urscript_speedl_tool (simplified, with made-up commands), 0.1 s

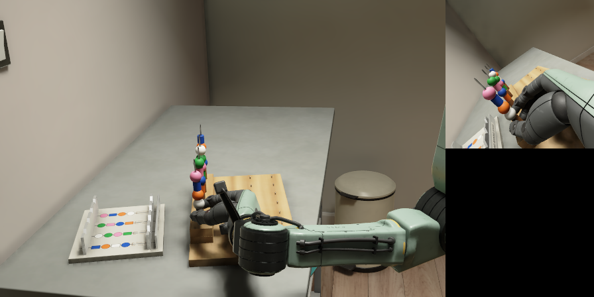R -62 495 979, -74 33 58, 62 0 79, 10, tips 19 41 148, 31 70 150, 8 71 149, -14 48 76. Camera 567, -2 35 94, 100 5 0

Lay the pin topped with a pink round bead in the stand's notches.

speedl(in_tool([0.070, -0.001, -0.025, 0.00, 0.00, 0.00]), a=5)
rq_move(255)
set_thumb([0.000, 0.000, 0.000])
set_index([0.000, 0.000, 0.000])
set_middle([0.000, 0.000, 0.000])
set_ring([0.000, 0.000, 0.000])
